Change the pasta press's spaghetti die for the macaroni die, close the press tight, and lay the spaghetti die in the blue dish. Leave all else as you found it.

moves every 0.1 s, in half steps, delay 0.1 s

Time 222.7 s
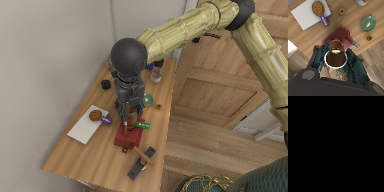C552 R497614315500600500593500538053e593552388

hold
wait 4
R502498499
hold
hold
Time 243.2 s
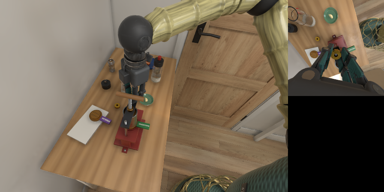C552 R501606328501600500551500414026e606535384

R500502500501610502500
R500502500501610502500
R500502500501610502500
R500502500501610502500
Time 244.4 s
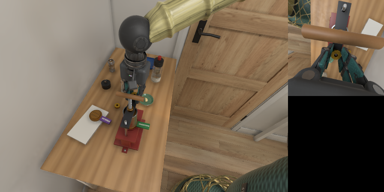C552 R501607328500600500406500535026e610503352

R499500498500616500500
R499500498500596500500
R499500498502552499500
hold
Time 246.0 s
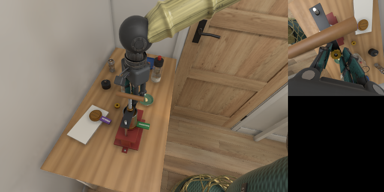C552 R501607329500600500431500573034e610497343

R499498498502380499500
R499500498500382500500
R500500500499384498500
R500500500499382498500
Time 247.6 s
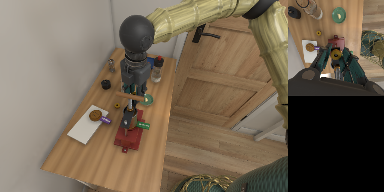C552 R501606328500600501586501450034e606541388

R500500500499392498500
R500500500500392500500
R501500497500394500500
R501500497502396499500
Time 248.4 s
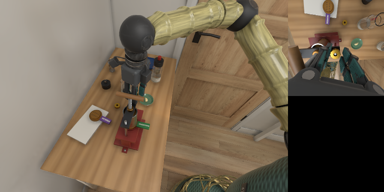C552 R501606328500600500547500588034e602556394

R499498498502396499500
R501500497502410499500
R501502497500450500500
R499500498500484500466
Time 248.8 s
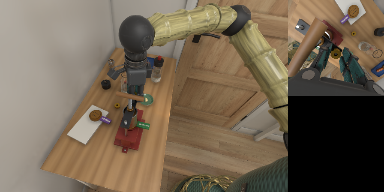C552 R501606328500600501480500598034e599562396

R499498498500498500500
hold
hold
R500500500500514500500
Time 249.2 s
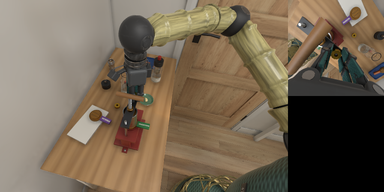C552 R501606328500600500478500597026e599562396

R500500500500552500500
R500500500501588502500
R500500500501602502500e511476495
R501500502500604500500
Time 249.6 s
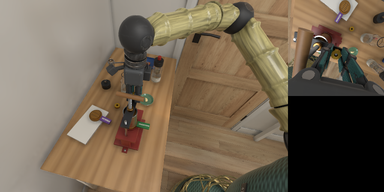C552 R501606328500600500523500597026e600559395

R501500502500602500500
R501500502501602502500
R501500502501604502500
R501500502501608502500
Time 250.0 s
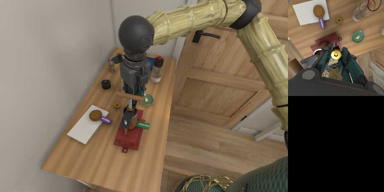C552 R501606328500600500585500553026e602553393

R501500502501606502500
R501500502500608500500e510470487
R501500502500608500500
R501500502501608502500
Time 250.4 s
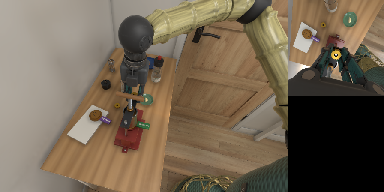C552 R501606328500600500597500474026e604546390

R501500502501608502500
R501500502500606500500
R501500502500608500500
R503500501500608500500
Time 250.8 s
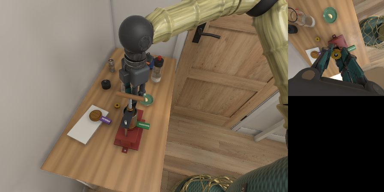C552 R501607328500600500548500412026e606537386

R503500501500608500500
R503500501500610500500
R503500501500612500500
R503500501500612500500
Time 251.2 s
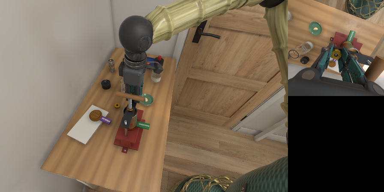C552 R501607328500600500468500405026e608527379

R500500500500612500500
R500500500500614500500
R500500500500616500500
R500500500500618500500
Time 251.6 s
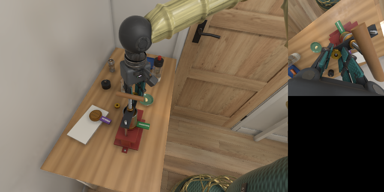C552 R501607328500600500412500452026e610516369

R500500500500618500500
R500500500501620502500
R500502500501618502500
R500502500500616500500
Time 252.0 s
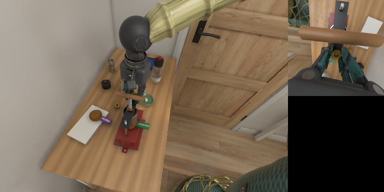C552 R501607329500600500413500549026e610504354

R500502500502618499500
R500502500502608499500
R500500500500564500500
hold
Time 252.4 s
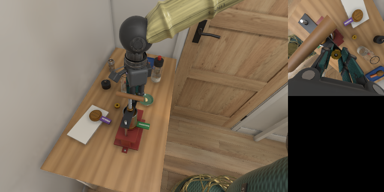C552 R501607329500600500475500597026e609494335

hold
R500500500502500499510
R500500500502500499508
R500500500500498500500
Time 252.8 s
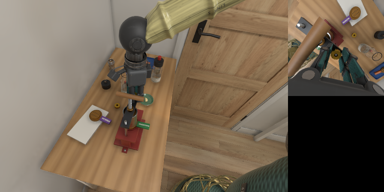C552 R501607329500600500479500598037e608493332

R500500500500468500500
R501500502500420500500
R501500502500390500500
R501500502500382500500
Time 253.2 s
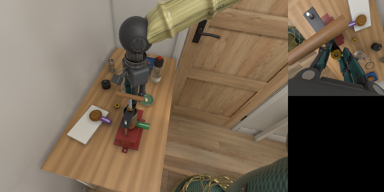C552 R501607329500600500443500582034e609496339

R499500498502384499500
R499500498502382499500
R500500500499382498500
R500500500499382498500
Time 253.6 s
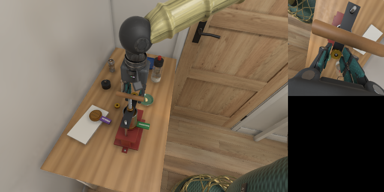C552 R501607329500600501400500506034e611507358

R500500500500384500500
R499500498500386500500
R500500500500388500500
R500502500499388498500
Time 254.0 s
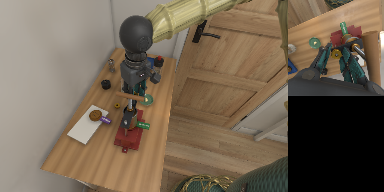C552 R501607329500600500424500435034e610520372

R499502498501388497500
R499500498502390499500
R499500498500394500500
R502500499500394500500
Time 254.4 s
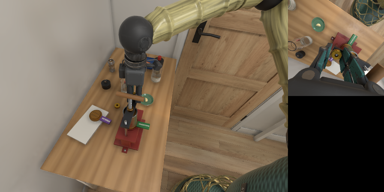C552 R501607329500600501508501400034e608530381

R500500500499392498500
R499500498499392498500
R499500498502392499500
R500500500502392499500
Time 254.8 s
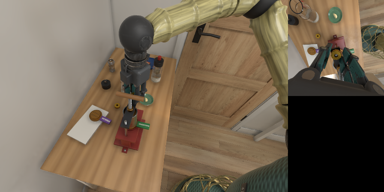C552 R501607329500600500571500430034e606540387

R500500500500392500500
R500502500499394498500
R499500498501396497500
R499500498502398499500e487538514
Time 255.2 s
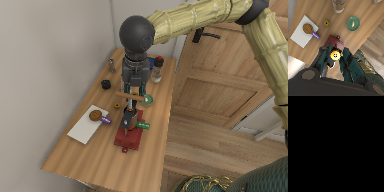C552 R501607329500600500599500514034e604548391

R499500498500396500500
R500500500499396498500
R500500500500398500500
R501500497502398499500
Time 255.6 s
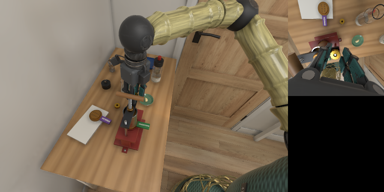C552 R501607329500600500560500580034e602555394

R502500499502398499500
R499500498500398500500
R499500498499416498500
R499500498501458497500
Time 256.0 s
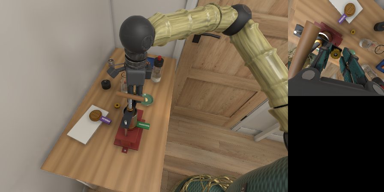C552 R501607328500600500488500599034e600561396

R499500498500490500466
hold
hold
hold
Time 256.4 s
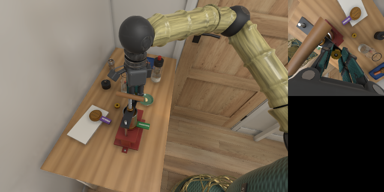C552 R501607328500600500478500598026e599563396

R500500500502520499500e500500500
R500500500502560499500
R500500500500592500500
R501500502501602502500
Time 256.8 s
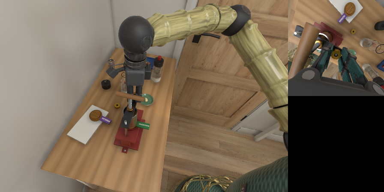C552 R501607328500600500508500600026e599562396

R501500502501604502500
R501500502500604500500e509470490
R501500502500604500500
R501500502500602500500
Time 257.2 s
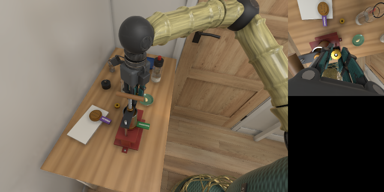C552 R501607328500600500576500565026e602555394

R501500502500604500500
R501500502500604500500e510468487
R501500502500606500500
R501500502500608500500
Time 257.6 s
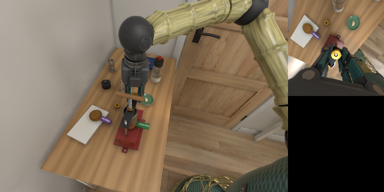C552 R501607328500600500600500494026e604548391

R501500502500610500500
R501500502500608500500e509464481
R501500502500610500500
R501500502500610500500
